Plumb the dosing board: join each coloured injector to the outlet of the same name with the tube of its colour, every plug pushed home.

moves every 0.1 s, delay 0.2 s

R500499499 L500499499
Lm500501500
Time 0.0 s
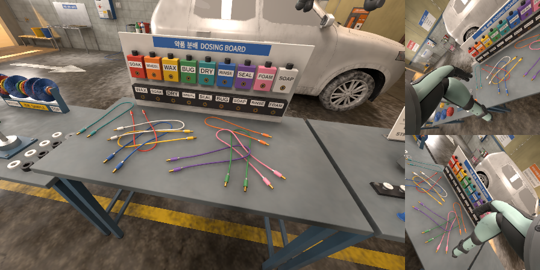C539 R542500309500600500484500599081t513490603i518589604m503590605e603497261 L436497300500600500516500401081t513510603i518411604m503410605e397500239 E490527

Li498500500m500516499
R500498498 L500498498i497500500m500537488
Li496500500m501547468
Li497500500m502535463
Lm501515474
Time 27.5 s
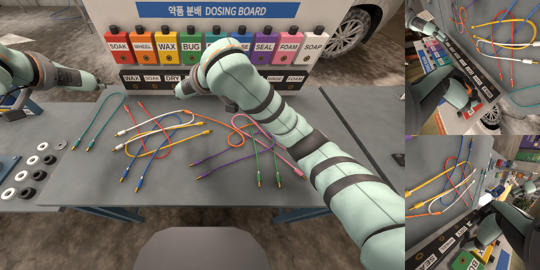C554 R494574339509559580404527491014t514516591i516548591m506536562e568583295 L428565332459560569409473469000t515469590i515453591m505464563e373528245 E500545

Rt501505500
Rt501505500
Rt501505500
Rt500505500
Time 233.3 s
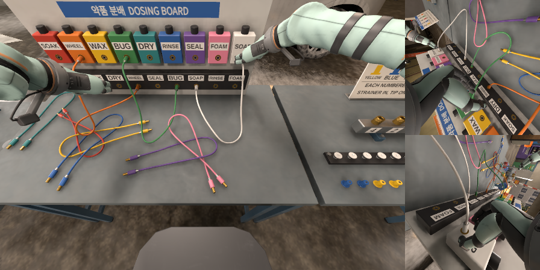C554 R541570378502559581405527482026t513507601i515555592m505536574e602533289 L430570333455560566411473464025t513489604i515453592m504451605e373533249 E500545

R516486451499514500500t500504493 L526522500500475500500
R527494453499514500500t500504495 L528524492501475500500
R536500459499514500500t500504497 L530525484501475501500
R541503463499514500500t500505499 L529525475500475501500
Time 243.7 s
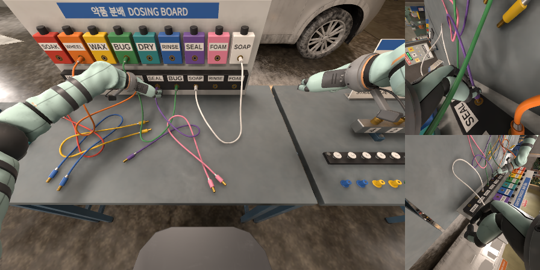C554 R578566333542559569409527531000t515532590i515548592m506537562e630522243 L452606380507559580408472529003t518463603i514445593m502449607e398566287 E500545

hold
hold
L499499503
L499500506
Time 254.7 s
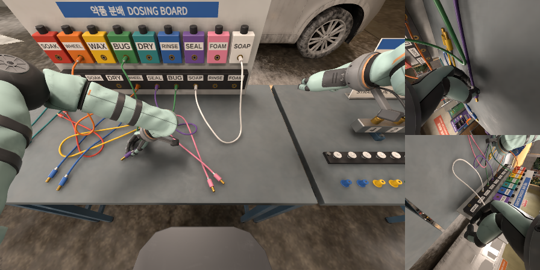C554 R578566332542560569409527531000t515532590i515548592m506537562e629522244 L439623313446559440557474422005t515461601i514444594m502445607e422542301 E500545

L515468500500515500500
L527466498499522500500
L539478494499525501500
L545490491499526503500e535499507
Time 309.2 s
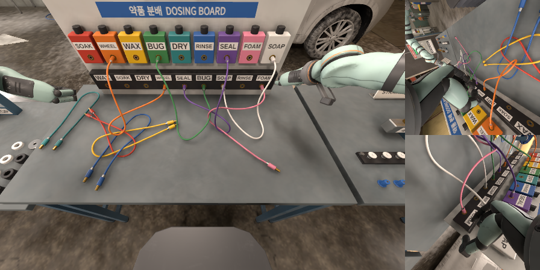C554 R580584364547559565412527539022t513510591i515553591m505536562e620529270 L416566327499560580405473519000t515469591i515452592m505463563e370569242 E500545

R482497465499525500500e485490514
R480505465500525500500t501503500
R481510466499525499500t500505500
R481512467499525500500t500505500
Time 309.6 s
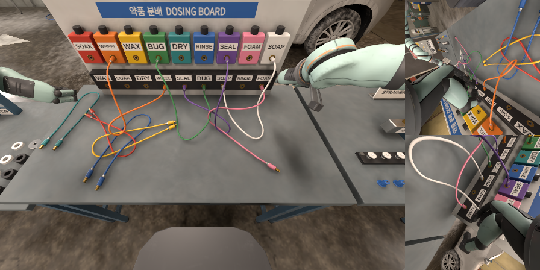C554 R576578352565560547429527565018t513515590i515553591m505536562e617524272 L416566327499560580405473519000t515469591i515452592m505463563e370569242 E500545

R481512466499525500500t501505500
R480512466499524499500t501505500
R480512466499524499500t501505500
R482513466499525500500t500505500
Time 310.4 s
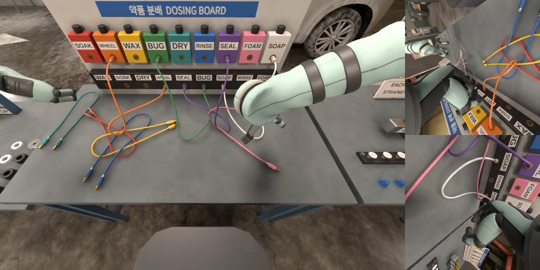C554 R560588321580559492491526596007t515526591i515553591m505536562e586514290 L416566327499560580405473519000t515469591i515452592m505463563e371569242 E500545

R498533481499524501500t500502500
R503533487499521501500t500503499
R506530492500516501500t500504497i501495498m500500499
R505523494500509501500t499500500i500498500m500501500
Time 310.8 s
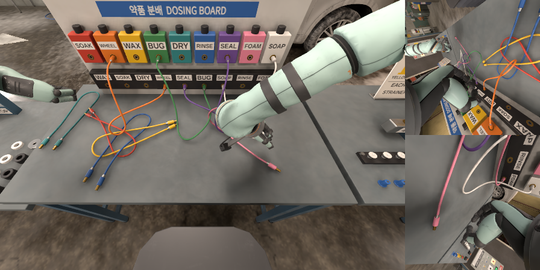C554 R556602308570559459531527591003t515529591i515553591m505536562e571516296 L416566327499560580405473519000t515469591i515452592m505463563e371569242 E500545

R504516496500504500500t500500501i500496501m500500501
R502508497t501504498i501495498m500500499
R501502498t502515491i503486491m500500497
Rt500501499i500498499m500500501
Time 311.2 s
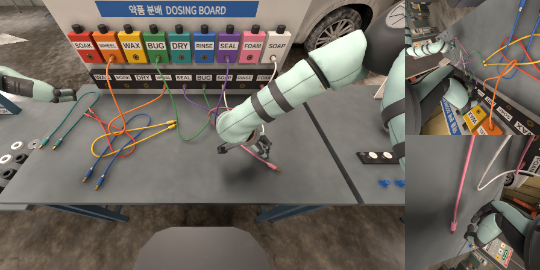C554 R557612305562559448545527585000t514531590i515550591m505537562e568524299 L416566327499560580405473519000t515469591i515452592m505463563e371569241 E500545

Rt501506497i501494498m500500499
Rt499496503i499503504m500500502
Ri499503503
R501499500
R502499500t500498501
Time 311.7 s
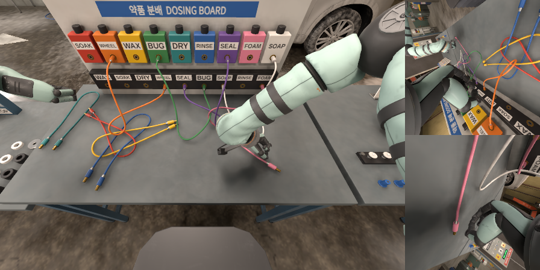C554 R558614305562559448546527585000t515535589i516544590m505536561e568525299 L416566327499560580405473519000t515469591i515452592m505463563e371569242 E500545

hold
hold
hold
Rt499485511m500497505
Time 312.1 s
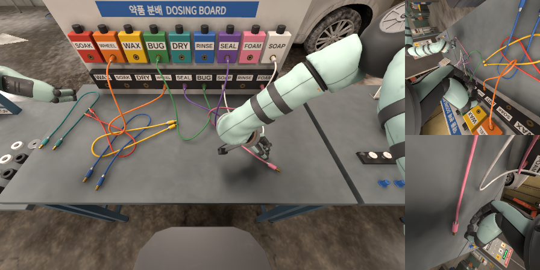C554 R558614305562559448545527585000t515532591i515547592m505536562e569525299 L416566327499560580405473519000t515469591i515452592m505463563e371569242 E500545

Rm499502510
Rt499487509m499503511
Rt499492504m499503510
Rt499494503m500501508
Rm500501508
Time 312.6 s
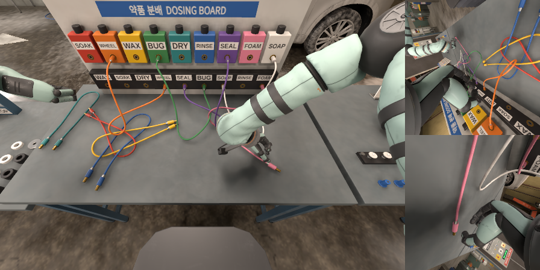C554 R558614305562559448545527585012t514517601i515548592m505537571e569525299 L416566327499560580405473519000t515469591i515452592m505463563e371569242 E500545

Rm500501507
Rm500501507
Rm500502507
Rm500502507
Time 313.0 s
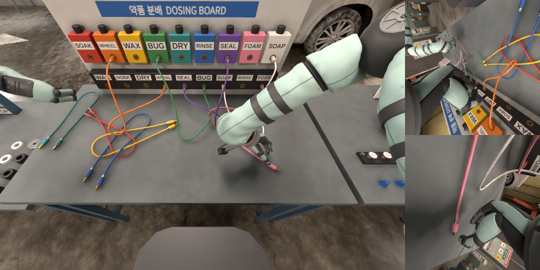C554 R558614305562559448545527585018t513512604i515548592m504537580e569525299 L416566327499560580405473519000t515469591i515452592m505463563e371569242 E500545

Rm500502507
Rm500503507
Rm500503507
R501502498t500499500m500504506
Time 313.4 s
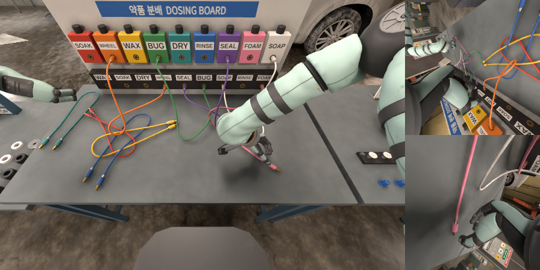C554 R558614305562559448545527585019t513512604i516548592m504539589e569525299 L416566327499560580405473519000t515469591i515452592m505463563e371569242 E500545

R502505497m500504506e504507502
R503507497500500501500m499505506
R504509496m499505506
R504511495m500504505
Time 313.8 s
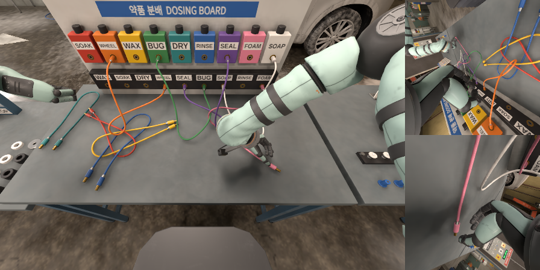C554 R558615305562559448545527585022t513511604i516548592m504543599e569526300 L416566327499560580405473519000t515469591i515452592m505463563e371569242 E500545

R504510496501499500500
R504508496m500501501
R503507497
R503505498
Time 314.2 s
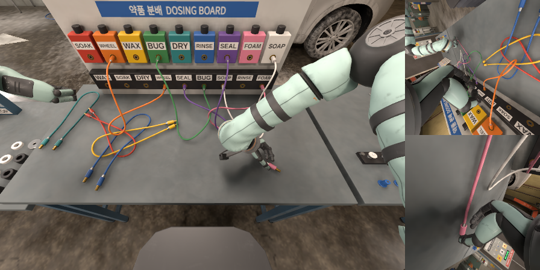C554 R559620304562559448545527585025t513511604i515548592m503548605e570530301 L416566327499560580405473519000t515469591i515452592m505463563e371569242 E500545

R502503498
hold
hold
R501499499
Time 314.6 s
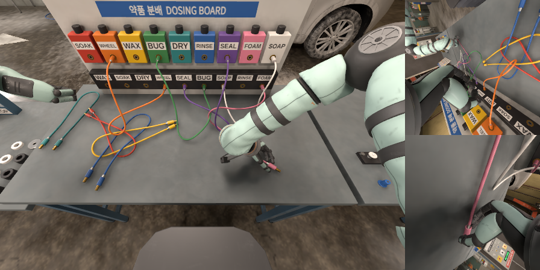C554 R560623303562560449545527585025t513511604i515548592m503549605e570532301 L416566327499560580405473519000t515469591i515452592m505463563e371569242 E500545

hold
Rt500512500
Rt501524499
Rt502529495
Rt503528493
Rt504531487
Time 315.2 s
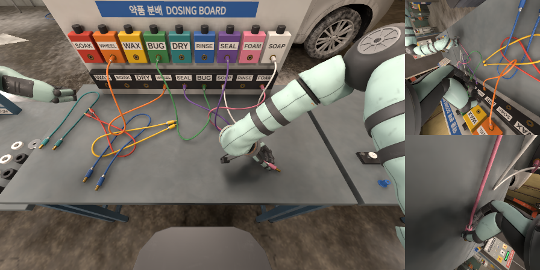C554 R560623303562560449545527585010t513526604i515548592m503549605e570532301 L416566327499560580405473519000t515469591i515452592m505463563e371569242 E500545

Rt505534482m501498499
Rt505533481m501494497
Rt504530482i501494498m502490495
hold
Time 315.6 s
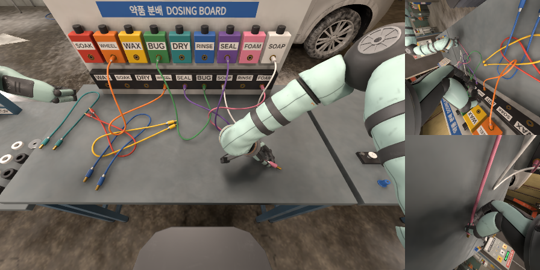C554 R560623303562560449545527585006t514535604i515553593m503554607e570532302 L416566327499559580405473519000t515469591i515452592m505463563e371569242 E500545

Ri501492497
hold
hold
R501488504
R501475509
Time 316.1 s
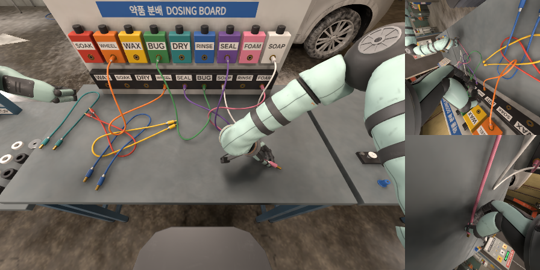C554 R560623303562560449545527585006t514535604i515553593m504554606e570532302 L416566327499560580405473519000t515469591i515452592m505463563e371569242 E500545

R501463516e509476492
R501456521500498500500e510475490
R501460521500490500500e511478490
R500468518500481500500e514484491
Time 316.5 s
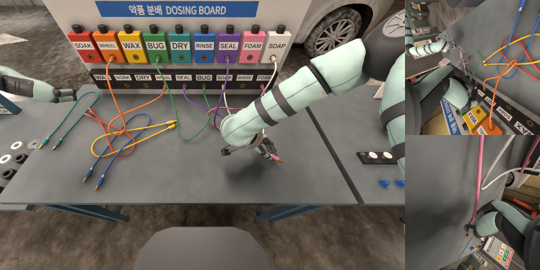C554 R560614307562560449544527585006t515535603i515553593m504554606e572525299 L416566327499560580405473519000t515469591i515452592m505463563e371569241 E500545

R499474516500477500500e518491492
R499476516500476500500
R499478515500476499500
R498478516501476499500
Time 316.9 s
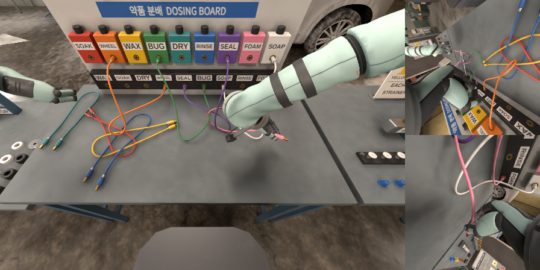C554 R560599317572560465523527594005t515536603i515553593m504554606e579517295 L416566327499560580405473519000t515469591i515452592m505463563e371569242 E500545

R497479516501476500500
R497481517500476500500
R497482518500476500500
R496483519500476500500
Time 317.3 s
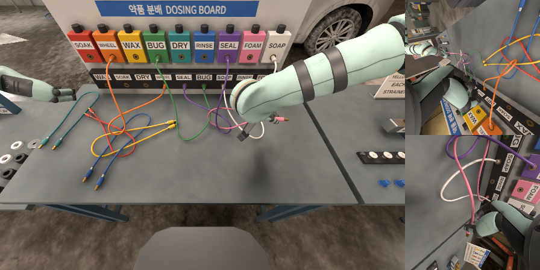C554 R559589325580560494487527595005t515536603i515553593m504554606e588516291 L416566327499560580405473519000t515469591i515452592m505463563e371569242 E500545

R495484519500476500500
R494484519500476500500
R494485519501476500500
R494485520501476500500
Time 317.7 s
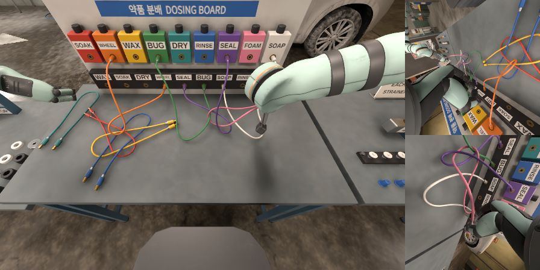C554 R557582335577560523454527584005t515536603i515553593m504554606e599519286 L416566327499560580405473519000t515469591i515452592m505463563e370569242 E500545

R494486521500476500500
R494487521500476501500
R494488521500475501500
R495489522500475500500
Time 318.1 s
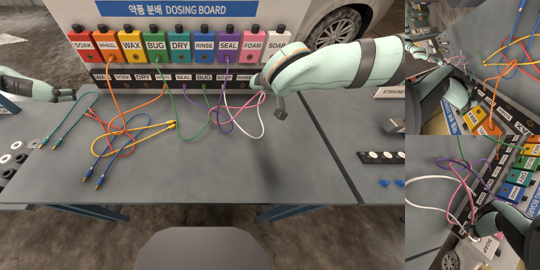C554 R553577344566559546430527566005t515536603i515553593m504554606e607522282 L416566327499560580405473519000t515469591i515452592m505463563e370569242 E500545

R495490523500476500500
R495494524500476501500
R498499524500475501500
R501505524500476500500
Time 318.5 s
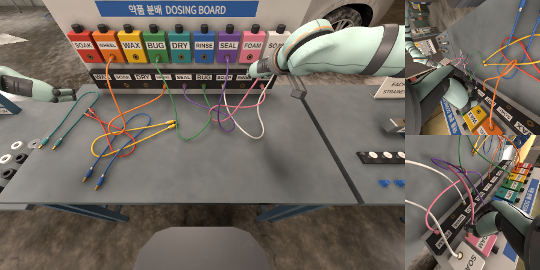C554 R550572356542559568409528532005t516536603i515553593m504554606e611525279 L416566327499560580405473519000t515469591i515452592m505463563e370569242 E500545

R502507524501480500500
R502507522501483500500
R501504518501490500500
R501501514501496500500e491507510
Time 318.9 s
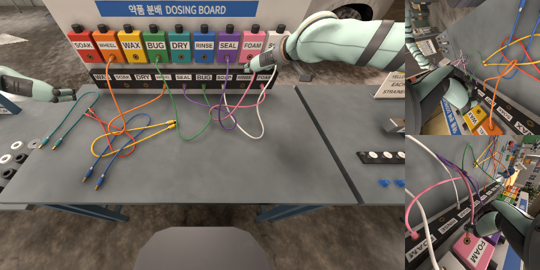C554 R548573367517560578404527499005t516536603i515554593m504554606e611530281 L416566327499560580405473519000t515469591i515452592m505463563e370569242 E500545

R500500507
R500498501
hold
hold
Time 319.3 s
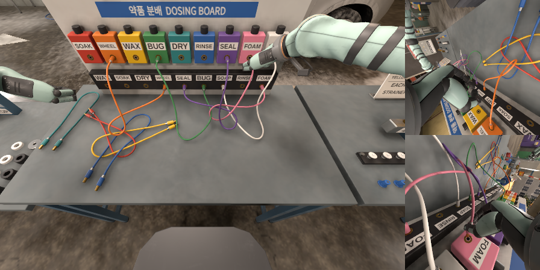C554 R548575374509560580404527491005t516536603i515554593m504554606e609533284 L416566327499560580405473519000t515469591i515452592m505463563e370569241 E500545

hold
hold
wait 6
R502498502500496500500
R502497506501492501500
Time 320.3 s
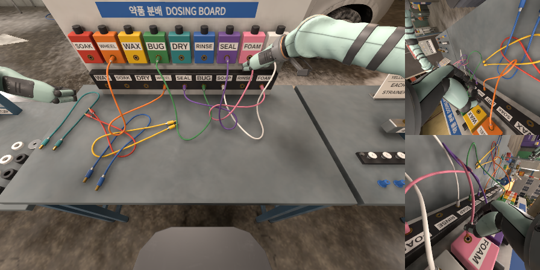C554 R548575374509559580404527491005t516536603i515554593m504554606e609534285 L416566327499560580405473519000t515469591i515452592m505463563e370569242 E500545

R502497506
R502498504
R501498503
R500498503
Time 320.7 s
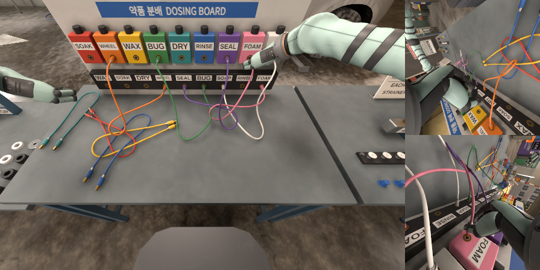C554 R548575377503559581405527484005t516536603i515554593m504554606e608537286 L416566327499560580405473519000t515469591i515452592m505463563e370569242 E500545

R500499503
R501499503
hold
hold
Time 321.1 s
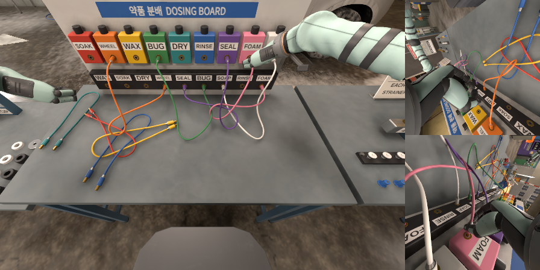C554 R548575378503559581405527484005t516536603i515554593m504554606e607537287 L416566327499560580405473519000t515469591i515452592m505463563e371569242 E500545

R501499501500500500500
hold
hold
R504498503
R506498506
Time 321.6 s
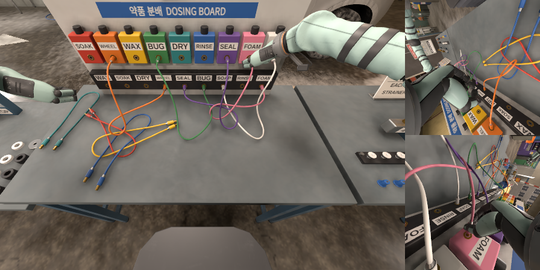C554 R548575379503559581405527484005t516536603i515554593m504553606e607538287 L416566327499559580405473519000t515469591i515452592m505463563e371569242 E500545

R506498508t502528483
R505500508
R506501509t501528483
R506501511t500527483i501494499
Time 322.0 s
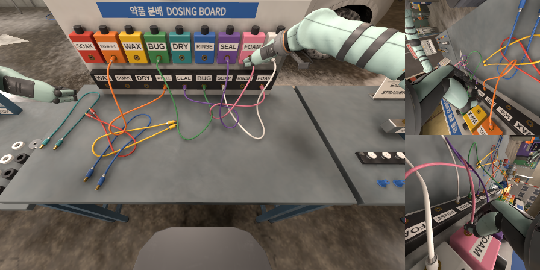C554 R550575381502559581405527483005t516537603i515554592m504554606e606539289 L416566328499559580405473519000t515469591i515452592m505463563e371569243 E500545

R507502514t499528482i500493499
R507503515
R507503514
hold
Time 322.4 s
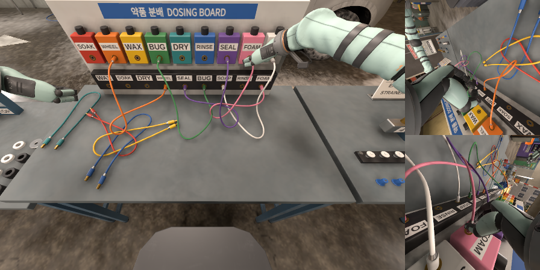C553 R550575383502559581405527482005t516538602i516556591m505556606e605540291 L416566328499559581405473519000t515469591i515452592m505463563e371569244 E500545

hold
R504502510
R502502507
R502502508
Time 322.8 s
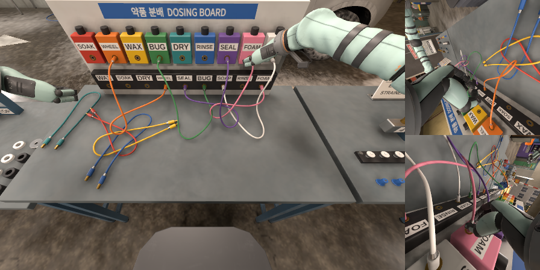C553 R550575384501559581405527482005t516539602i515557591m504557606e605541291 L416566328499559581405473519000t515469591i515452592m505463563e371569244 E500545

R503502509
R504502509
hold
R504501507
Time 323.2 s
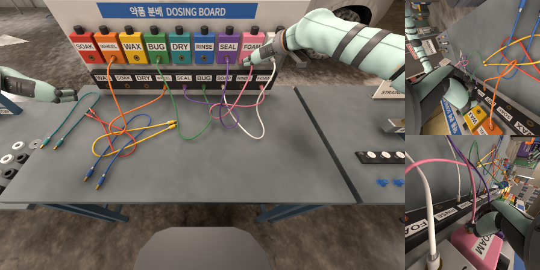C554 R550575383502559581405527483005t515539602i515557592m504557606e604540290 L416566328499559580405473519000t515469591i515452592m505463563e371569243 E500545

hold
R503501507
hold
R503502507
R504502507
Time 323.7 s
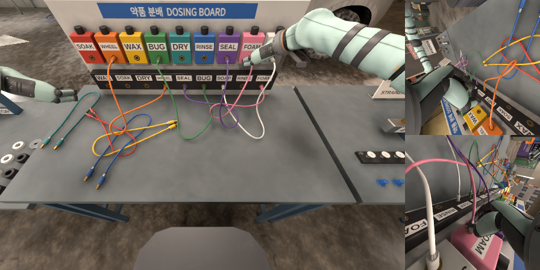C553 R550575384502559581405527483005t515539602i515557592m504557606e604540291 L416566328499559581405473519000t515469591i515452592m505463563e371569244 E500545

hold
R504502508
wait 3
R504501504
R503500501
R502500498
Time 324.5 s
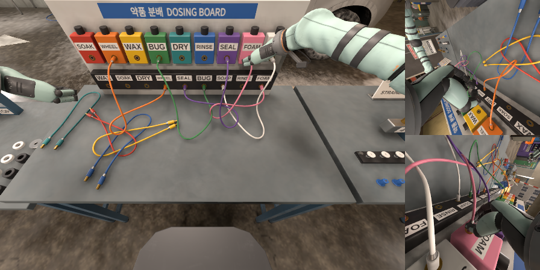C553 R550575384502559581405527483005t515539602i515557592m504557606e604541291 L416566328499559581405473519000t515469591i515452592m505463563e371569244 E500545

R502499496
R502499496t503525483
Rt503526483
hold
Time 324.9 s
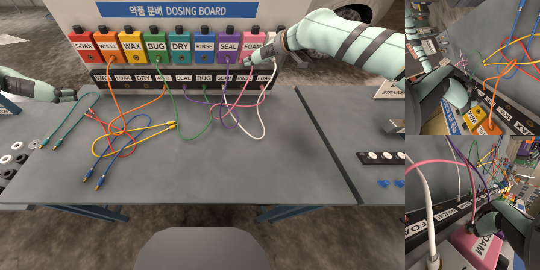C554 R550575382502559581405527484006t515539602i515557593m504557607e606539288 L416566327499560580405473519000t515469591i515452592m505463563e371569242 E500545

Rt502526483
Rt499510494i500499500m500499500
Rt498479501
Rt500477501m500499500
Rt502474501i500499500
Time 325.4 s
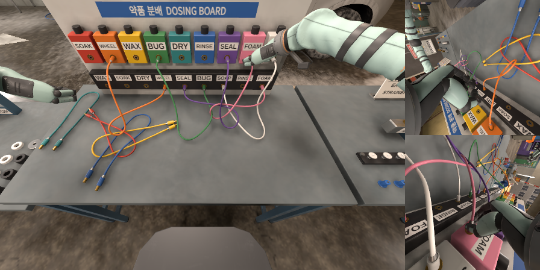C554 R550575381503559581405527484007t515538602i515558593m503558607e606539288 L416566327499560580405473519000t515469591i515452592m505463563e371569241 E500545

Rt501485500
Rt499495500
Rt499501500
Rt499503501
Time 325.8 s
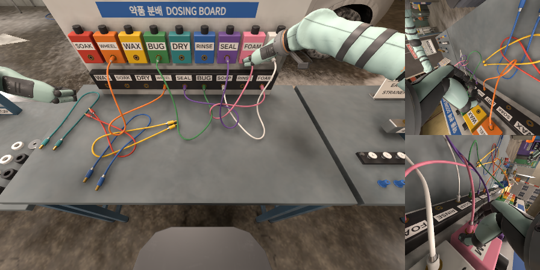C554 R550575381503559581405527484033t515513603i515558594m503558607e606539288 L416566327499560580405473519000t515469591i515452592m505463563e371569242 E500545

hold
hold
Lt499515511m499503505
Lm499498510
Lt499513509m499497511
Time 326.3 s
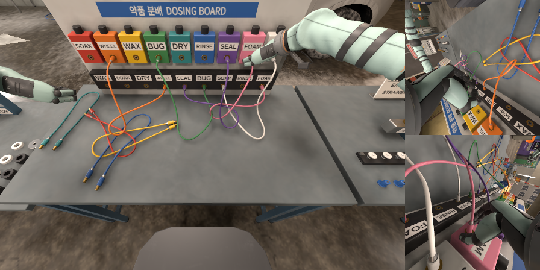C554 R550575381503559581405527484030t514515604i515558594m503558607e606539288 L416566327499560580405473519000t515469591i515452592m505463563e371569242 E500545

Lt499508504m500497510
Lt499506503m500499508
Rm501498499 Lm500499507
Lm500499507
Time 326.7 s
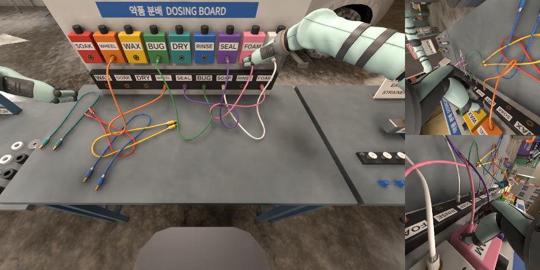C554 R550575381503559581405527484030t514515604i515558594m503558607e606539288 L416566327499560580405473519015t514485603i515452592m505462574e371569242 E500545

Lm500499507
Lm500499507
Lm499499507
Lm500498507
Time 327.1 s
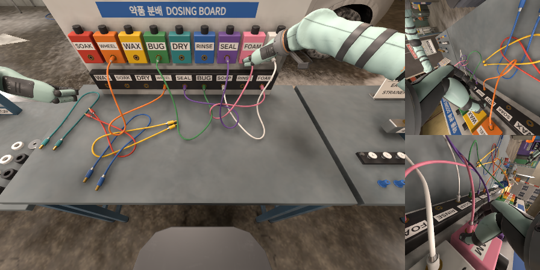C554 R550575381503559581405527484030t514515604i515558594m503558607e606539288 L416566327499560580405473519019t513488604i515452592m505462584e371569242 E500545

Lm500498507
Lm500497507
Lt500501500m500496506
Lm500495506
